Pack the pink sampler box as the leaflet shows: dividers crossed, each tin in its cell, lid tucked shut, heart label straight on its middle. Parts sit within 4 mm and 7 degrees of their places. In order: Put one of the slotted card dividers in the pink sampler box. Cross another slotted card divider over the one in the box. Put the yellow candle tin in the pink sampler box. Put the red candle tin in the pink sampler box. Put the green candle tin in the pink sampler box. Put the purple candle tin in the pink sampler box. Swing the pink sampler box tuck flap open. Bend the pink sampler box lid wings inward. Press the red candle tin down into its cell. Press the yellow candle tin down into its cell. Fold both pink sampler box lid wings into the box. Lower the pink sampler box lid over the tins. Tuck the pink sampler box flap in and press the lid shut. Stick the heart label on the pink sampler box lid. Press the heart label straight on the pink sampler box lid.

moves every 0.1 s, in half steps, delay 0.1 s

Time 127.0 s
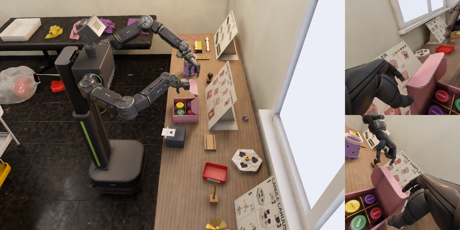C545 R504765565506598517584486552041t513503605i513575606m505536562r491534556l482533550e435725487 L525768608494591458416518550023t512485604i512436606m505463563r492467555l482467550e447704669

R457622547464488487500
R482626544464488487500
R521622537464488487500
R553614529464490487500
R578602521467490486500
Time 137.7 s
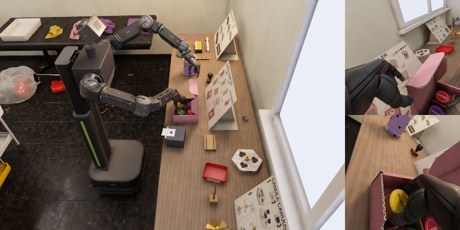C545 R501820594500600500566500575033t513508605i512570606m505537562r492534555l482533550e447749517 L525768608494591458416518550023t512485604i512436606m505463563r492467555l482467550e447704669

Rt500508499i501492499m500500497r500500497l501500498
Rt500511499i501489499
Rm500500497
Rt501513499i501487499m500500497r500500498l500500498
Rr500500498
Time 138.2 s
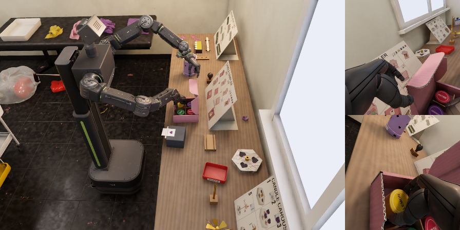C545 R501820594500600500566500575032t513508605i513569605m505537558r492534552l482533547e447749517 L525768608494591458416518550023t512485604i512436606m505463563r492467555l482467550e447704669

Rt501513499m500500497r500500498l500500498
hold
Rm500500498r500500498l500501498
Rm500500498r500500498
hold
R498494499e503492503
R500492500m500501499r500501499l500501499
R502494501
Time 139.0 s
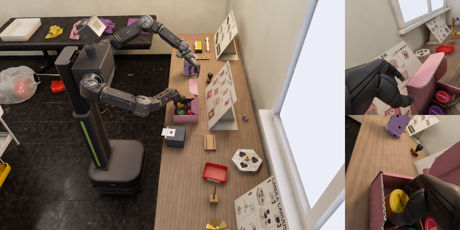C545 R501820594500600500566500575032t513508605i513569605m505537554r492533549l482534544e448749517 L525768608494591458416518550023t512485604i512436606m505463563r492467555l482467550e447704669

R503500499
hold
Rr499501499l500500499
hold
hold
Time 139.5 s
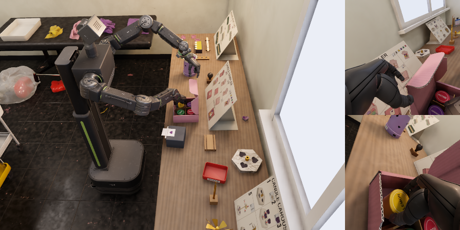C545 R502820594500600500566500575033t513508605i513570606m505538553r491535547l481535543e448749518 L525768608494591458416518550023t512485604i512436606m505463563r492467555l482467550e447704669

Rt500507500i500494500
Rt500499500i500499500r501499501l500500501
Ri500501500
Rt500498500i500502500
Rt500498500i500502500
Rt500498500i500502500
Ri500502500
Rm500499504r499500503l500500501
Rm500500505r500499503l501498504
Rm500500505r500499503l500499503
Rt500501500m500500505r500500504l501498504
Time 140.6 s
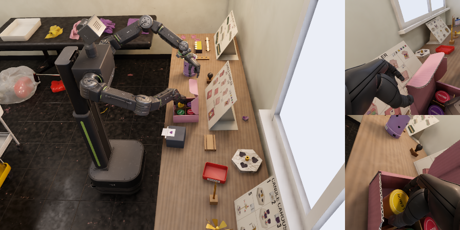C545 R502820594500600500566500575039t513504605i513573606m505537558r492533551l482534546e448749518 L525768608494591458416518550023t512485604i512436606m505463563r492467555l482467550e447704669

Rm500499504l500499503
R498494499m500499503r500501503
R498476499r500500502
R496454498502502501500
R495430491504504502500l501500501
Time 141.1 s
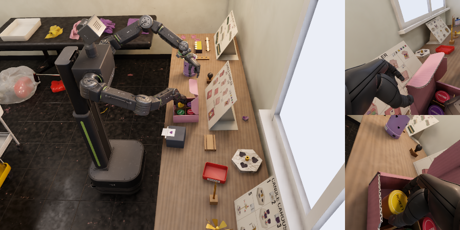C545 R502817594500600500566500575037t513505605i513573606m505536562r492534555l482533549e448747517 L525768608494591458416518550023t512485604i512436606m505463563r492467555l482467550e447704669

R491418479507506503500
R484414450516512504500e482460423
R477418419526518506500e466466395
R475422392533524509500e448472375
R479424379535526510500
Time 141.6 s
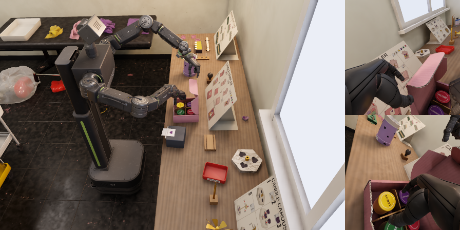C545 R499801584498599512573493568037t513505605i513573606m505536562r492534555l483533550e444740501 L525768608494591458416518550023t512485604i512436606m505463563r492467555l482467550e447704669

R492428373532524511500
R507432373528522510500
R525436376525518508500
R538438377521516507500
R544440378519514506500
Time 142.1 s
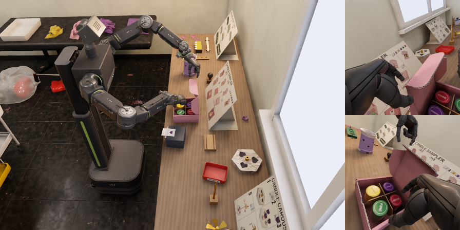C545 R501787559496595531583486554037t513505605i513573606m505536562r492534555l483533550e430737482 L525768608494591458416518550023t512485604i512436606m505463563r492467555l482467550e447704669

R548444384517512505500 L497494501
R560454408516512504500 L500476504
R569466442512510503500e518504518 L504460510500498500500
R574486488e541504543 L524472531500496500500
R570500525504504500500 L542506550501494503500e516538498
